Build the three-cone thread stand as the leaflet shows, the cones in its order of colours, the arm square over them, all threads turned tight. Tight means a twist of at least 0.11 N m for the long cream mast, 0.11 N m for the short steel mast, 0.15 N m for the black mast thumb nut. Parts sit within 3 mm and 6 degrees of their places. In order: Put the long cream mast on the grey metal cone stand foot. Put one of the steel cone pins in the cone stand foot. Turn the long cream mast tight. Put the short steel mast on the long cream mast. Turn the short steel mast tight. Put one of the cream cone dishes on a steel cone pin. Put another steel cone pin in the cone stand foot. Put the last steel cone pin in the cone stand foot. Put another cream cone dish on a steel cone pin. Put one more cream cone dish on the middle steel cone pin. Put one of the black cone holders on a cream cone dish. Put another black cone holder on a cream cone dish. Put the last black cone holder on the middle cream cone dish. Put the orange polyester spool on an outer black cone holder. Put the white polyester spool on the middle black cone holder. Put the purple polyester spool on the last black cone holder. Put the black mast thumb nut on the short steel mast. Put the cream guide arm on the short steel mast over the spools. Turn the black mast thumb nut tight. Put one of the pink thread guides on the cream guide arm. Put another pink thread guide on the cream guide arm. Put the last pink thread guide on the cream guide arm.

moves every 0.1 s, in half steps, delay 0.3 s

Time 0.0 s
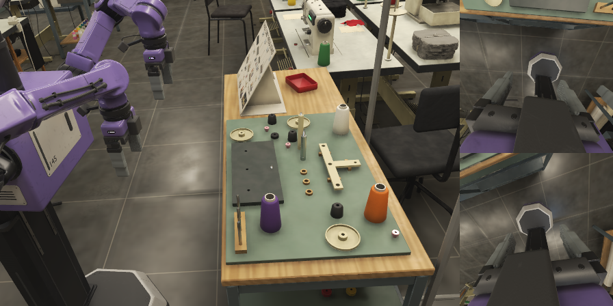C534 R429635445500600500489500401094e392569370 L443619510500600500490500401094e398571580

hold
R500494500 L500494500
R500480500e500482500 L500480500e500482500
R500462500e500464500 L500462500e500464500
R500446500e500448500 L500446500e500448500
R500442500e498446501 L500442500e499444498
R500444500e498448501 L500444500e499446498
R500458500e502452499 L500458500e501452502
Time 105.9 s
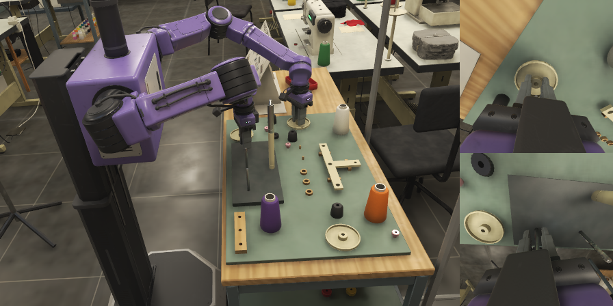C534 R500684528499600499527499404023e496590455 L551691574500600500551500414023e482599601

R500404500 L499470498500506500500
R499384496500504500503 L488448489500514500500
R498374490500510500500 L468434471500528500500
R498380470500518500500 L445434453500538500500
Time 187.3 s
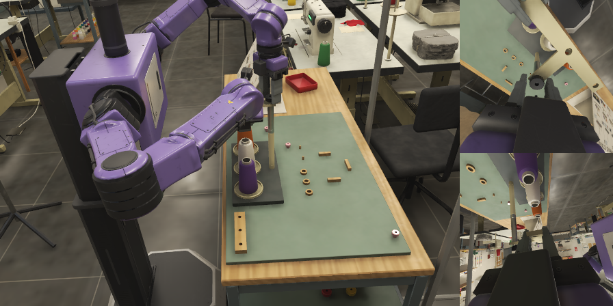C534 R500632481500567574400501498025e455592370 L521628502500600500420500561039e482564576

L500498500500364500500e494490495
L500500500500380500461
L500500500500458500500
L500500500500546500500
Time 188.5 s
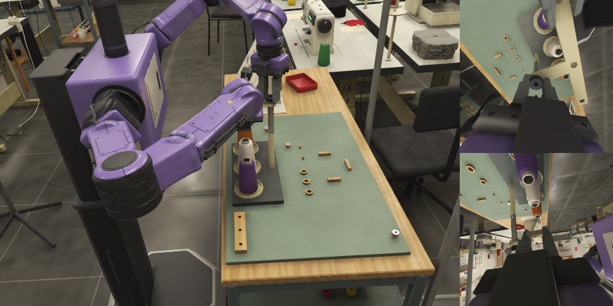C534 R500632481500567574400501498025e455592370 L520628502500600500430500572029e481564576

L502500499500636500500
L502500499500636500500
L502500499500636500500
L502500499499636498500
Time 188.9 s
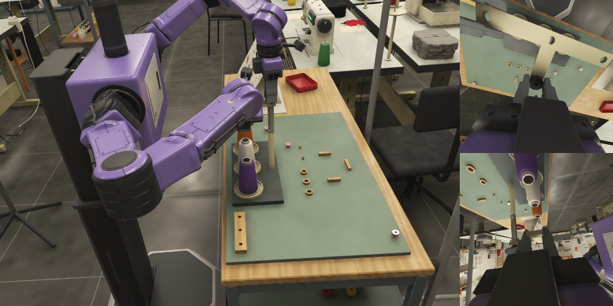C534 R500632481500567574400501498025e455593370 L520628502499600500517500599029e482565576

L502500499499634498500
L502500499499634498500
L502500499499636498500
L502500499499636498500
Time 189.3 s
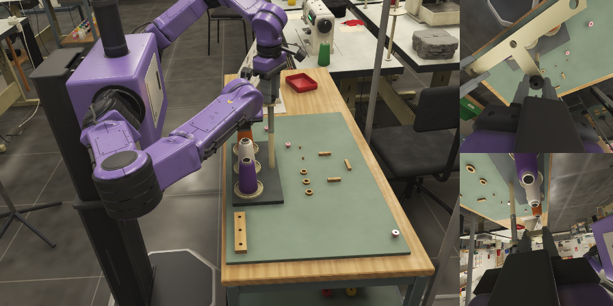C534 R500632481500567574400501498025e455592370 L520628502499600500578501562029e482565577

L502500499499636498500
L502500499499636498500
L502500499499636498500
L502500499499636498500
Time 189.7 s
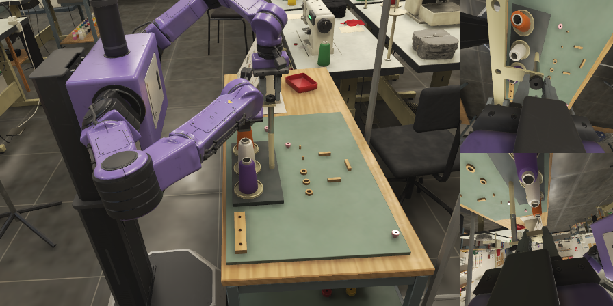C534 R500632481500567574400501498025e455592370 L520628502499600500599501484029e482566577

L502500499499634498500
L502500499499634498500
L502500499499636498500
L502500499499628498500
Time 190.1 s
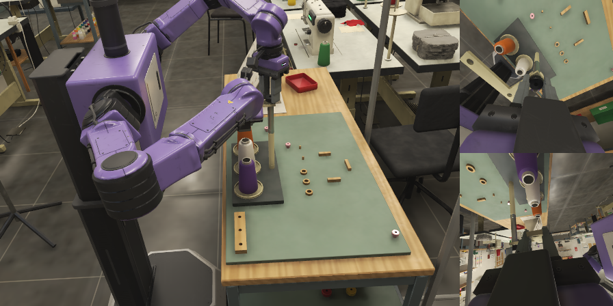C534 R500632481500567574400501498025e455592370 L520628502500600501554501416029e482566577

L502500499500590500500
hold
hold
L500500500
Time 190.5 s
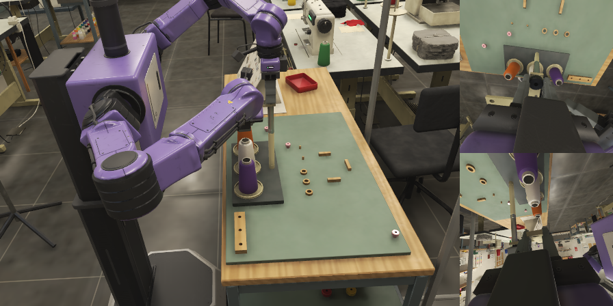C534 R500632481500567574400501498025e455592370 L520628502500600501482501402029e483566577

hold
L500500500500492500510
L500500500500454500500
L500500500500410500500
L500500500499378498500
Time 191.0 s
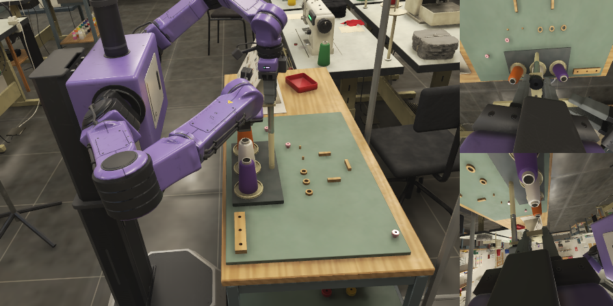C534 R500632481500567574400501498025e455592370 L520628502500600501477501403029e483566577

L500500500499366498500e497494499
L500500500499364498500
L500500500498364501500
L500500500498366501500
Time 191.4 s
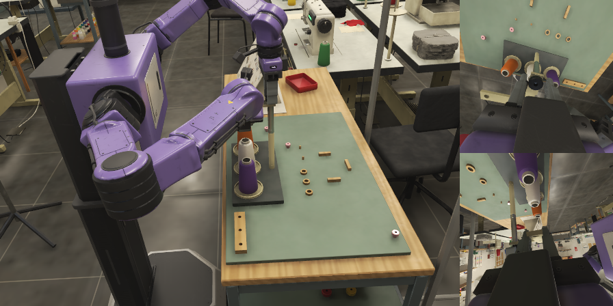C534 R500632481500567574400501498025e455592370 L520628502500600501530500405039e482566577

L500500500500366500500
L498500501500364500500
L498500501500364500500
L498500501500364500500
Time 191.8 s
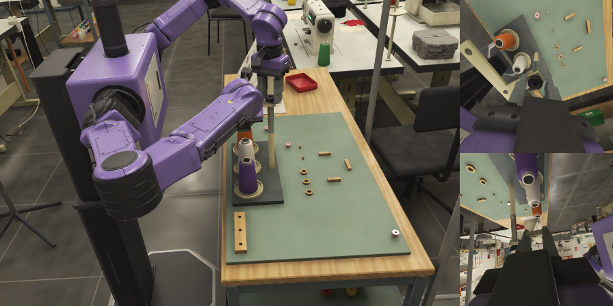C534 R500632481500567574400501498025e455592370 L521628502500600500591500458039e482565577

L500500500500366500500
L500500500500364500500
L500500500500364500500
L500500500500364500500e496492498
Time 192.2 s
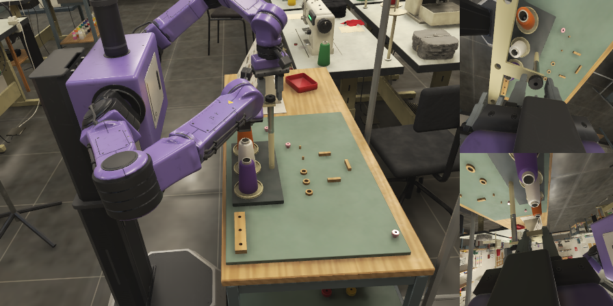C534 R500632481500567574400501498025e455592370 L520628502500600500592500539039e482565577

L500498500500366500500
L500498500500366500500
L500500500500366500500
L500500500500364500500
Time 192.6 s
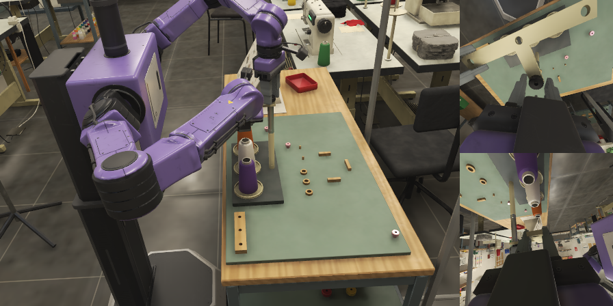C534 R500632481500567574400501498025e455592370 L520628502500600500532500595039e482564576

L500500500500364500500
L500500500500364500500
L500500500500366500500
L500500500500366500500
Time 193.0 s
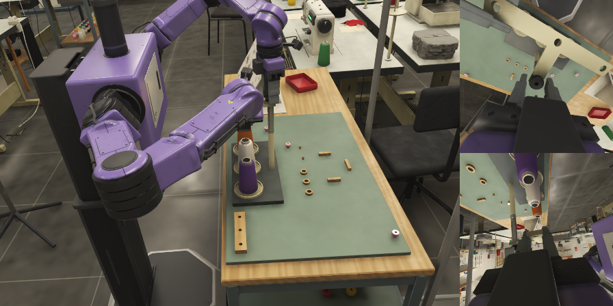C534 R500632481500567574400501498025e455592370 L520628502500600500443500582039e482564576

L500500500500364500500
L498500501500364500500
L498500501500380500461
L500500500500458500500
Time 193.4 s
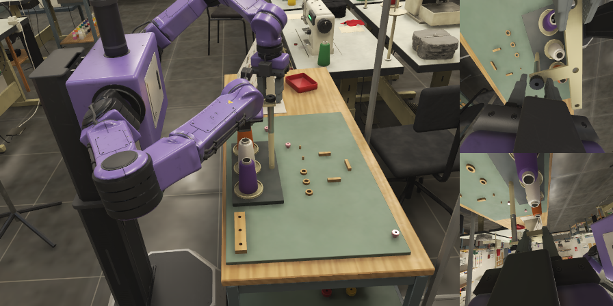C534 R500632481500567574400501498025e455592370 L521628502500600500401500513039e481564576

L500500500500546500500
L500500500500610500500
L500500500500632500500
L500500500500636500500
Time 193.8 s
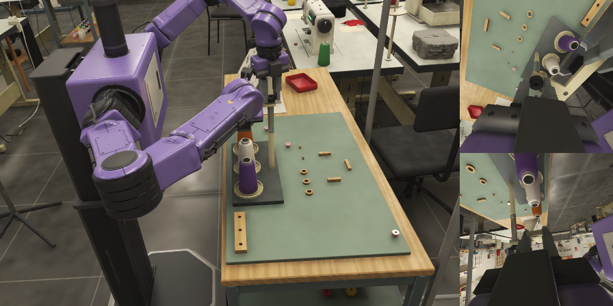C534 R500632481500567574400501498025e455592370 L520628502500600500404500470028e481563576

L500500500500636500500
L500500500500634500500
L502500499500634500500
L502500499500636500500
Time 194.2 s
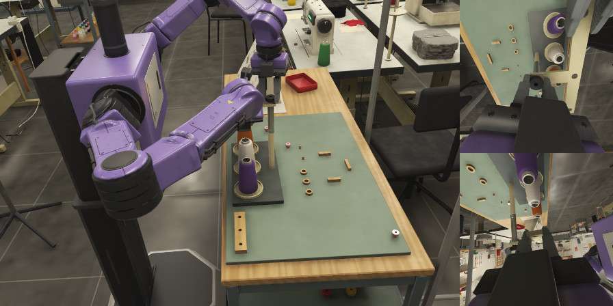C534 R500632481500567574400501498025e455592370 L520628502500600500412500547028e482564577

L502500499500636500500
L502500499500636500500
L502500499502634499500
L502500499502636499500
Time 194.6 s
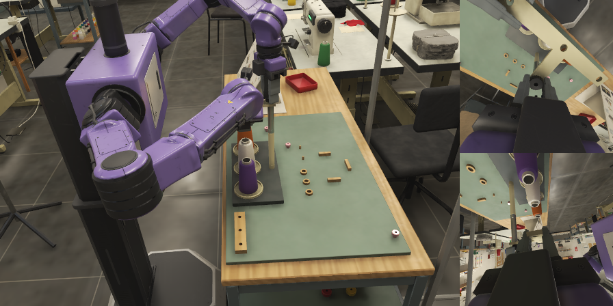C534 R500632481500567574400501498025e455592370 L520628502500600500475500597028e482565577

L502500499500636500500
L502500499500636500500
L502500499500636500500
L502500499499636498500
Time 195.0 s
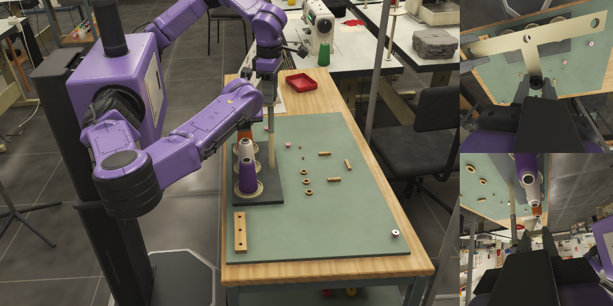C534 R500632481500567574400501498025e455592370 L520628502500600500555500583028e482565577

L502500499499636498500
L502500499499634498500
L502500499500634500500
L502500499500636500500
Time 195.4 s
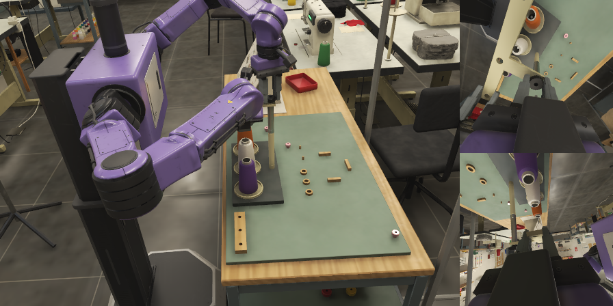C534 R500632481500567574400501498025e455592370 L520628502499600500599500515028e482566577

L502500499499636498500
L502500499499636498500
L501500497499636498500
L501500497499636498500
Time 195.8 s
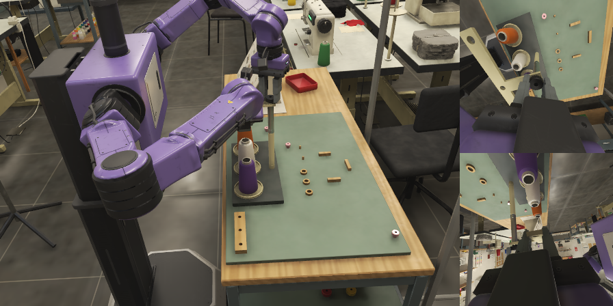C534 R500632481500567574400501498025e455592370 L520628502499600500578501437028e483566577

L499500498499628498500
L500500500499588498500
L500500500500544500500
hold
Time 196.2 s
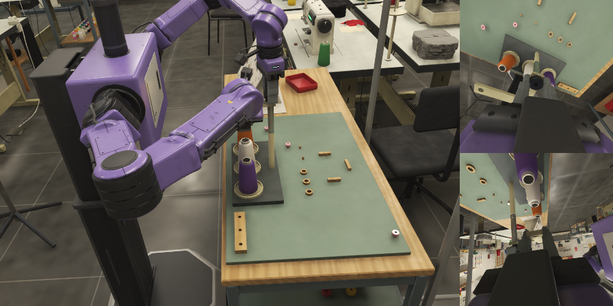C534 R500632481500567574400501498025e455592370 L520628502500600501505501400028e483566577

hold
hold
L500500500500458500511
L500500500500414500500
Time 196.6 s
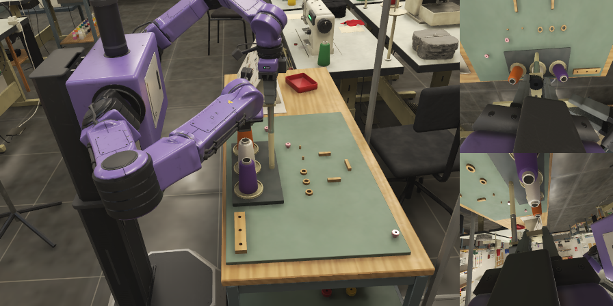C534 R500632481500567574400501498025e455592370 L520628502500600501476501403028e483566577

L500500500500382500500
L500500500500374500500e496494498
L500500500499374498500
L500500500499374498500
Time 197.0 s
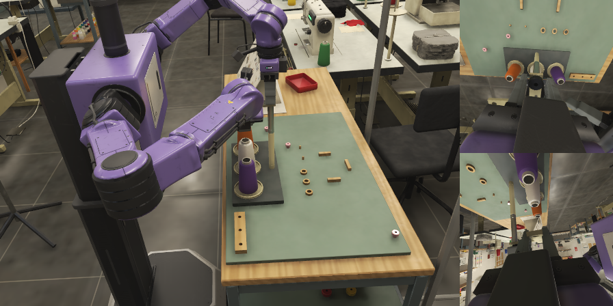C534 R500632481500567574400501498025e455592370 L520628502500600501507501400039e483566577

L500498500500374500500
L500498500500374500500
L500500500500374500500
L500500500500374500500
